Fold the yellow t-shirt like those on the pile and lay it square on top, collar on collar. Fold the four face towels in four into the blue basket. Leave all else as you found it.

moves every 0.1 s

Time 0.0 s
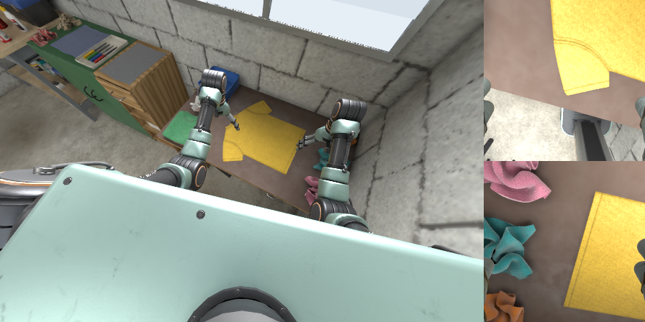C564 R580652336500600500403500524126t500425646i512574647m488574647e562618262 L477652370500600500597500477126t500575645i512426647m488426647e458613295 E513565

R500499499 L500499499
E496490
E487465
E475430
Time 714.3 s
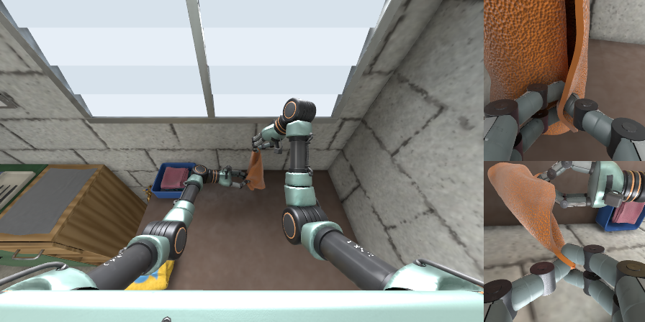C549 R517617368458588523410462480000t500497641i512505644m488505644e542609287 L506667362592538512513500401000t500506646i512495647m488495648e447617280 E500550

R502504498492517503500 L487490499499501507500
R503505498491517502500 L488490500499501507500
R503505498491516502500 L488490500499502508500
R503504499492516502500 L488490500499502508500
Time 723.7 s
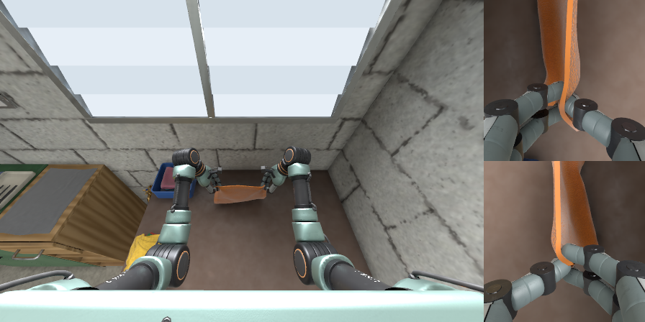C549 R527660346462592504501497600000t500497641i512505644m488505644e549623266 L472661346535594505501505400000t500505646i512495647m488496647e450624265 E500550

R500519479 L500518479501500498500
R500519480500500501500 L500519479501500498500
R500519480500500501500 L499519480
R500519480500500501500 L499520480501500499500
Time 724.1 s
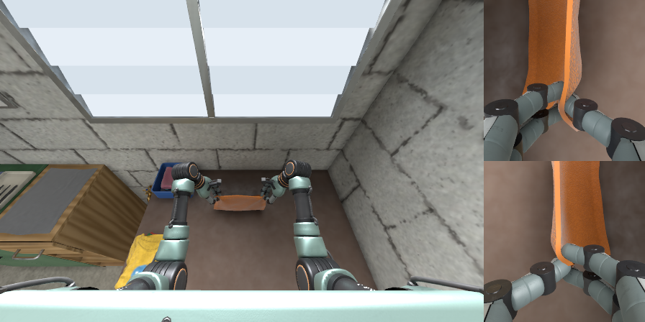C549 R527668338460592503501497600000t500497641i512505644m488505644e550626257 L472669338537593506501506400000t500505646i512495647m488496647e450627256 E500550

R501518481 L500519480
R501519480499500500500 L500519480
R500519481 L500518481
R500518481499500500500 L500518481
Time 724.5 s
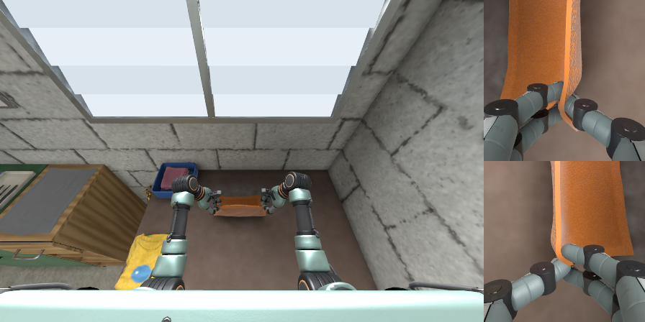C549 R527676331460592502501498600000t500497641i512505644m488505644e550628250 L472677331537592507501507400000t500505646i512495647m488496647e449629247 E500550

R500518482499500500500 L500518482
R500518481498499500500 L500518482
R500519481 L500519481
R501517483 L500517482
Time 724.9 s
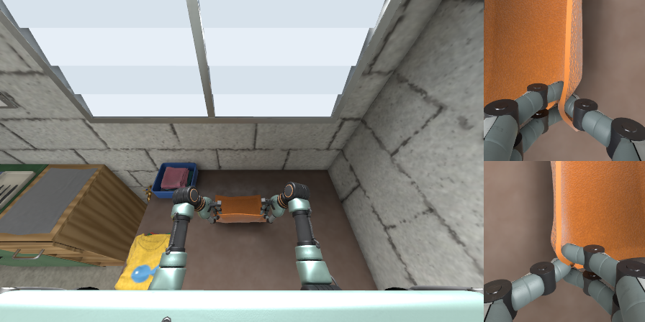C549 R527684323460592500500500600000t500497641i512505644m488505644e550629243 L472685324537592507501507400000t500505646i512495647m488496647e449629240 E500550

R501511488 L500510488
hold
R500499499
hold
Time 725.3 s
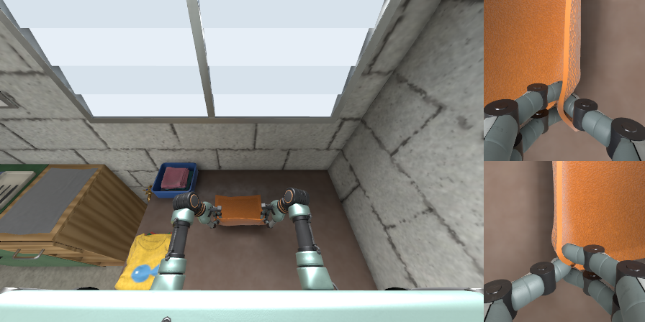C549 R527687321460592500500500600000t500497641i512505644m488505644e550629241 L472688321537592507501507400000t500505646i512495647m488496647e449629238 E500550

hold
hold
R499500507 L499500507500500501500
R498502516501501501500 L498502515499500501500
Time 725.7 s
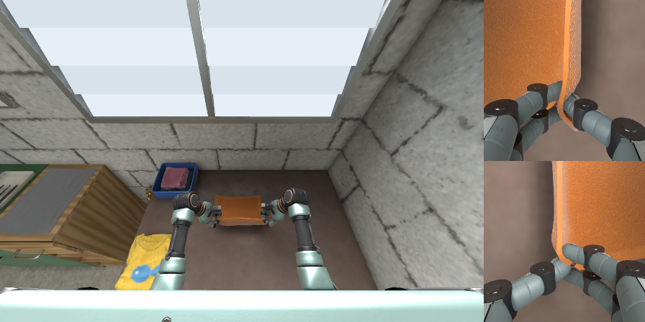C549 R527687322460592500500500600000t500497641i512505644m488505644e550629242 L471688322537593507501507400000t500505646i512495647m488496647e449629239 E500550

R498504523 L498503521498500502500
R498504523501501500500 L498503521
R498503522502500500500 L499502521499500502500
R498503519 L498502519499501502500
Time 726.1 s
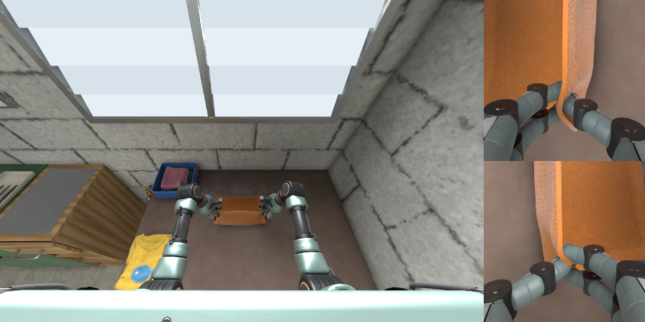C549 R526689331459591502501498600000t500497641i512505644m488505644e550628250 L471690330535594504501504400000t500505646i512495647m488496647e449629248 E500550

R499505519500500498500 L499504518
R498507519497500496500 L498507517500500501500
R498508520496499495500 L499509518500499502500
R498509520495499495500 L499509518
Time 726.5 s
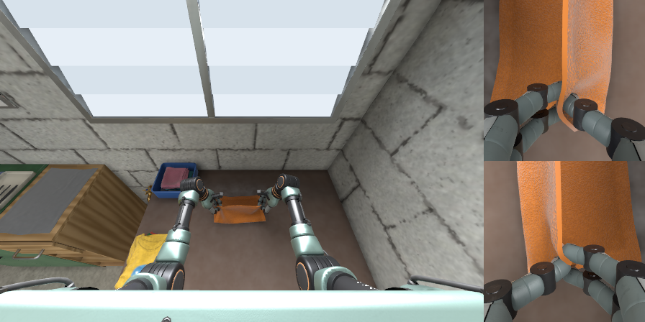C549 R525693340463593499500501600000t500497641i512505644m488505644e550625262 L470693339533594504500504400000t500505646i512495647m488496647e448627258 E500550

R498509519495499495500 L499508517500500502500
R498508518496500496500 L499508517
R499507514499500496500 L499507514
R500506511502500496500 L499507510
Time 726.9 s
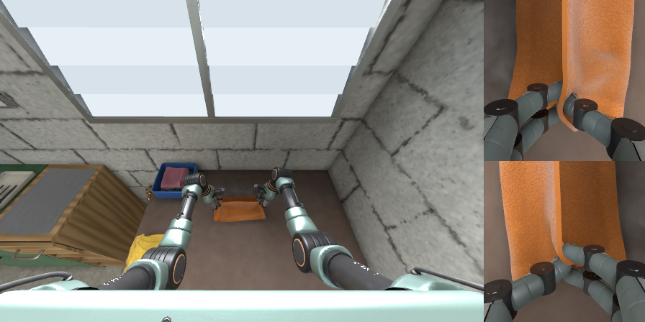C549 R525697347469595493500507600000t500497641i512505644m488505644e549619274 L470697346531595503500503400000t500505646i512495647m488496647e448624265 E500550

R499506509504500497500 L499507508
R499506508504501497500 L500507508
R500506508504501497500 L500506509
R500506509503501497500 L500506509
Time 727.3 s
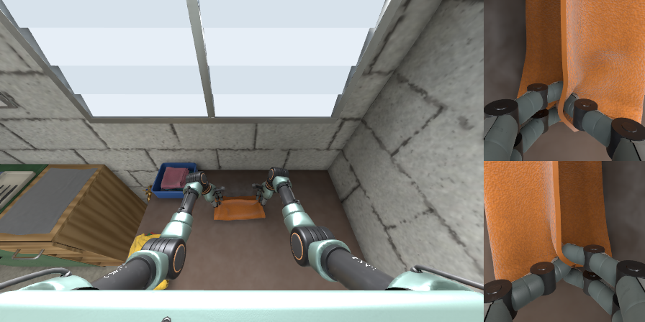C549 R524700351474596498501502600000t500497641i512505644m488505644e548618277 L470700350531595503500503400000t500505646i512495647m488496647e447622272 E500550

R500504505502500498500 L500503505
hold
L500499498
hold
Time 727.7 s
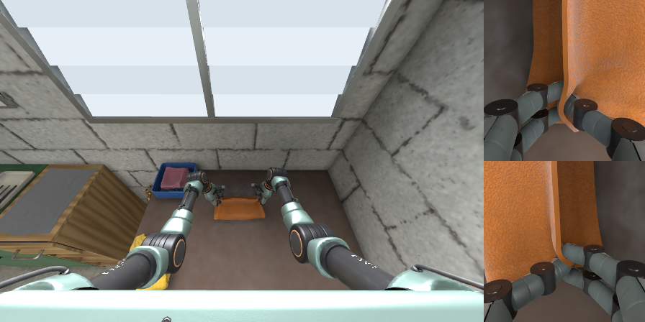C549 R524701353475597500500500600000t500497641i512505644m488505644e547617278 L470701351531595503500504400000t500505646i512495647m488496647e447621273 E500550

L500499498
R500499499
R500500500 L500500500
R501502502500500498500 L500501503500500502500
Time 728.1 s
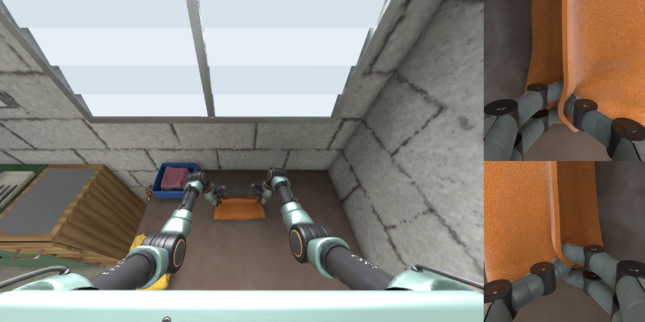C549 R524701353475597500500500600000t500497641i512505644m488505644e547617278 L470702351531595503500504400000t500505646i512495647m488496647e447621274 E500550

R502503503500500497500 L499502505
R502504504500500497500 L500503507500500503500
R503504505500500498500 L499503508500500503500
R502503503 L500502504
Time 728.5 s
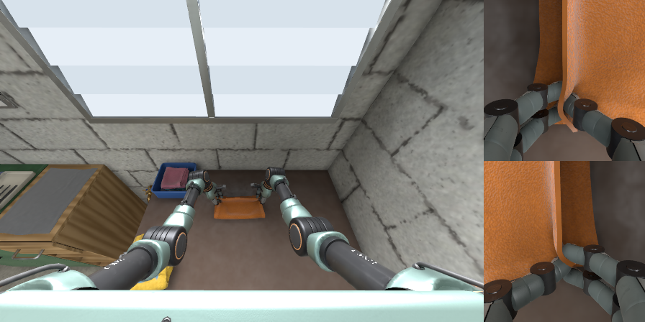C549 R525703355479598500500501600000t500497641i512505644m488505644e547614282 L470703354528596503500503400000t500505646i512495647m488496647e448618278 E500550

R502500500501500499500 L500500501
hold
hold
hold
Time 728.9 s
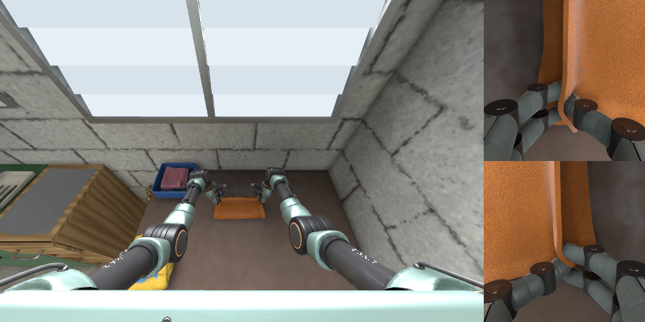C549 R525703355480598500500500600000t500497641i512505644m488505644e547614282 L470704355527596503500503400000t500505646i512495647m488496647e448617279 E500550

R500499499
hold
Rt500520488i500482491 Li500525485
Rt500512493i500489494m500489494 L499498498t500478485i500516490m500518489
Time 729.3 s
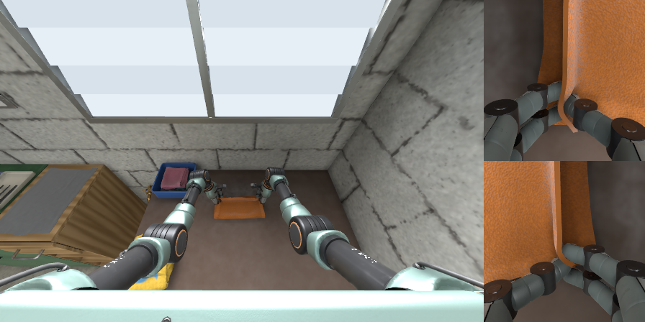C549 R525704355480598500500500600000t500497641i512506644m488505644e547614282 L470704355527596503500503400000t500505646i512495647m488496647e448617279 E500550

R500499497t500496501i500502500m500502499 L499498497t500498496i500500497m500500497
R500499496t500485504i500512502m500512502 L500499496t500512499i500488499m500487499
R501499496t500482505i500514503m500514502 L500499496t500515500i500486500m500485500
R500498497t500482504i500513502m500513502 L500499496t500516501i500486501m500485501
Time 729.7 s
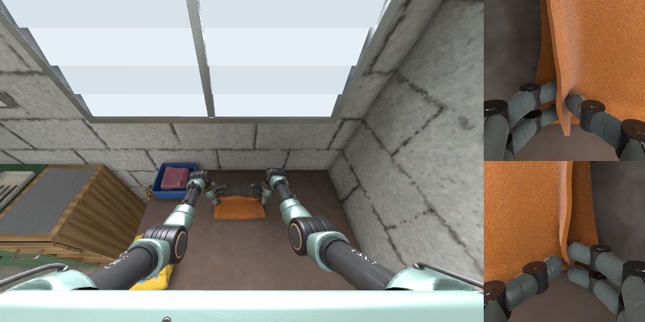C549 R525704355480598500500500600010t500486644i512514646m488513646e547614282 L469704354527596503500503400009t500513644i512487646m488488646e448618278 E500550

R500498497t500492502i500506501m500506501 L501499496t500508501i500493501m500492501
Rt500499500i500501500 L501499496t500502500i500498500m500498500
R500499496t500502500 Lt500498500i500501500m500501500
Rm500499500 L500499498
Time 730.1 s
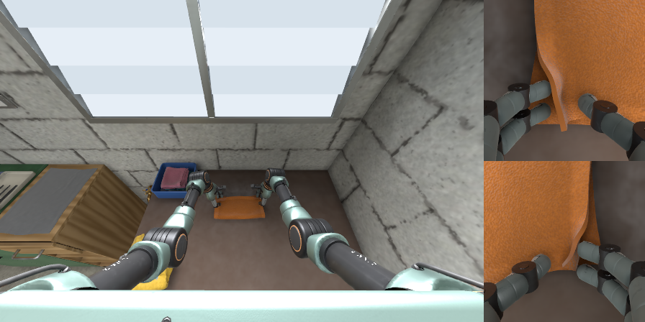C549 R525704354480598500500500600023t500479646i512519647m488519647e547615281 L469704353527596503500503400023t500521645i512481646m488480647e448619277 E500550

hold
hold
hold
R500499504501500500500 L500499505501500500500
